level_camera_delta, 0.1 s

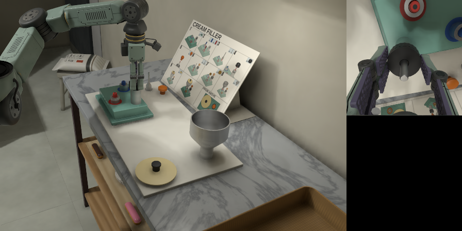R -107 517 1054, -1 100 1, -23 -1 97, 47. Camera 664, 2 53 85, 100 -5 0

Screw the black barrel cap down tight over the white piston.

R500502500500521500496
